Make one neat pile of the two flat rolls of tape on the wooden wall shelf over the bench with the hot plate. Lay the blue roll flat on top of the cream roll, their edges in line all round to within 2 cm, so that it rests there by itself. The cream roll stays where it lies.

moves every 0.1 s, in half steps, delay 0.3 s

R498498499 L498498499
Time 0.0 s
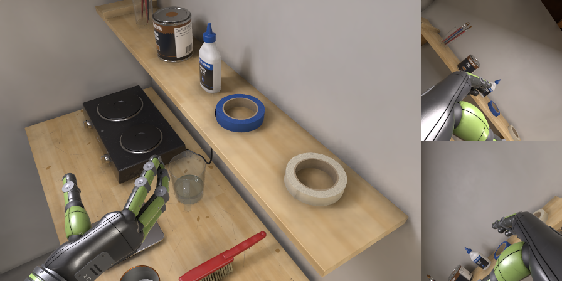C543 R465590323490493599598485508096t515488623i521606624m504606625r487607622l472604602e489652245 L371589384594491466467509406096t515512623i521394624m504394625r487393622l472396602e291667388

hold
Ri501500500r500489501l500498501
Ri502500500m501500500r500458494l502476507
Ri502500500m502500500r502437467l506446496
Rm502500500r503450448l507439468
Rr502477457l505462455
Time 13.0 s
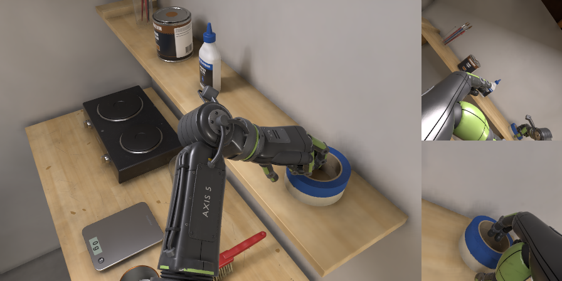C543 R535622356532594513592466519062t515508624i523585625m506585625r490541561l478540556e483620278 L371589384594491466467509406096t515512623i521394624m504394625r487393622l472396602e291667388

R443438466503500495500r500500502l501500501
R433450460503500495500
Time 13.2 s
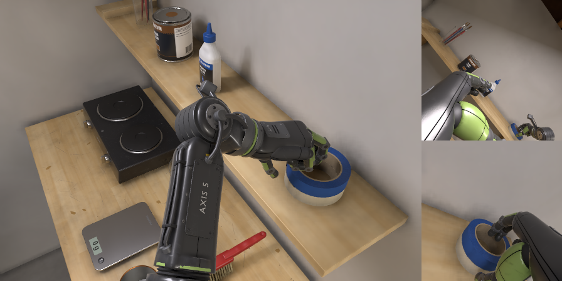C543 R534617355533594513592465519062t515508624i523585625m506585625r490541563l478540557e482618278 L371589384594491466467509406096t515512623i521394624m504394625r487393622l472396602e291667388

R428462457503500495500r500499501
R430472457502500496500r500499501l500499501
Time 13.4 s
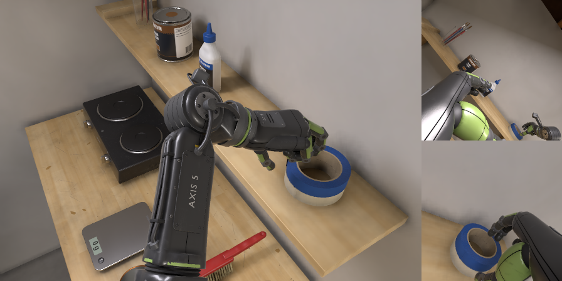C543 R531610353534593514591463519062t515508624i523585625m506585625r490541564l478540558e479615277 L371589384594491466467509406096t515512623i521394624m504394625r487393622l472396602e291667388

R437478460502500496500
R453486473
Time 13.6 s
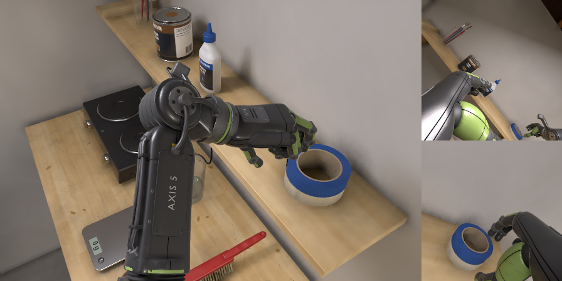C543 R524605349536592515590461519062t515508624i523585625m506585625r490541565l479540559e476614274 L371589384594491466467509406096t515512623i521394624m504394625r487393622l472396602e291667388

R470492484
R484496492
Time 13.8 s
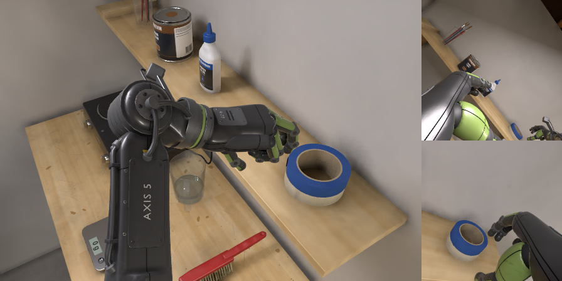C543 R518603345538591516590460518062t515508624i523585625m506585625r490541565l479540559e474613270 L371589384594491466467509406096t515512623i521394624m504394625r487393622l472396602e291667388

R494496495
hold
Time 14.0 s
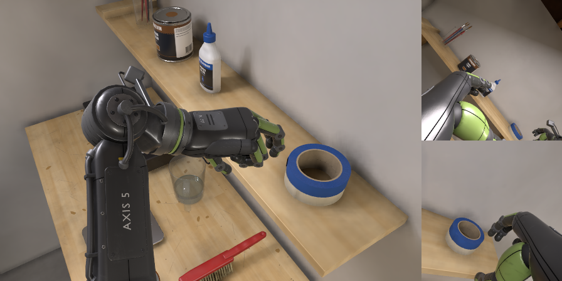C543 R511600341539590516589458518062t515508624i523585625m506585625r490540566l478539560e473612267 L371589384594491466467509406096t515512623i521394624m504394625r487393622l472396602e291667388

hold
hold
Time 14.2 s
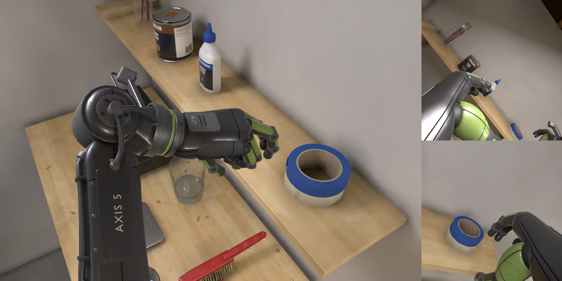C543 R509600340539591516589458518062t515508624i523585625m506585625r490540566l478539560e473612266 L371589384594491466467509406096t515512623i521394624m504394625r487393622l472396602e291667388

hold
hold
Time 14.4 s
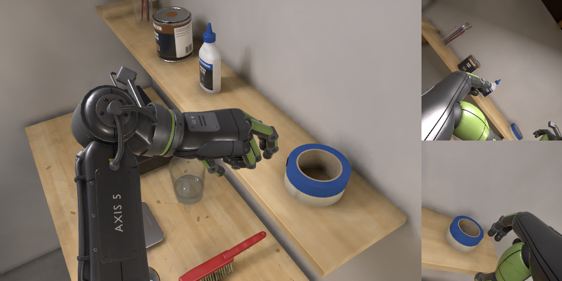C543 R509600340539591516589459518062t515508624i523585625m506585625r490540566l478539560e473612266 L371589384594491466467509406096t515512623i521394624m504394625r487393622l472396602e291667388

hold
hold
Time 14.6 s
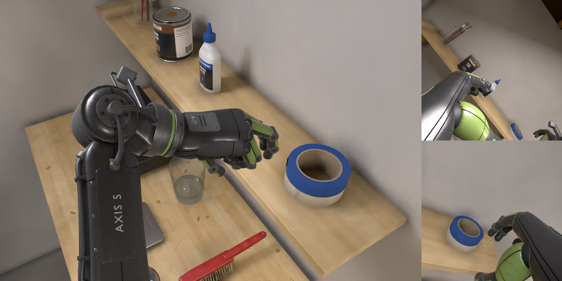C543 R509600340539591516589459518062t515508624i523585625m506585625r490540566l478539560e473612266 L371589384594491466467509406096t515512623i521394624m504394625r487393622l472396602e291667388

hold
hold
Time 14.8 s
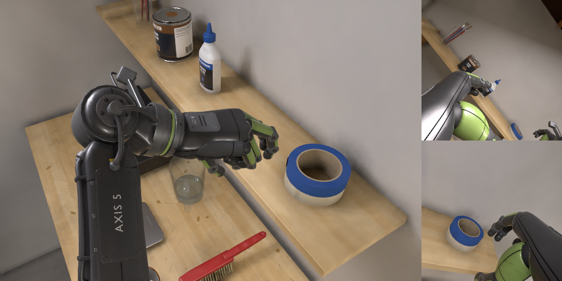C543 R509600340539591516589459518062t515508624i523585625m506585625r490540566l478539560e473612266 L371589384594491466467509406096t515512623i521394624m504394625r487393622l472396602e291667388

hold
hold
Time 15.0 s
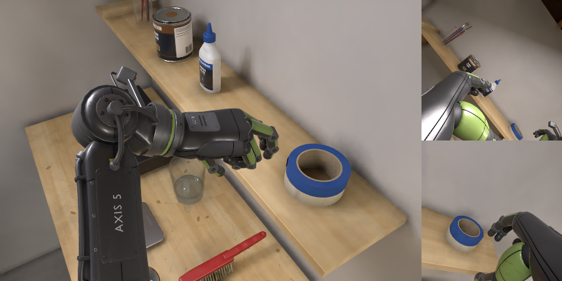C543 R509600340539591516589459518062t515508624i523585625m506585625r490540566l478539560e473612266 L371589384594491466467509406096t515512623i521394624m504394625r487393622l472396602e291667388

done
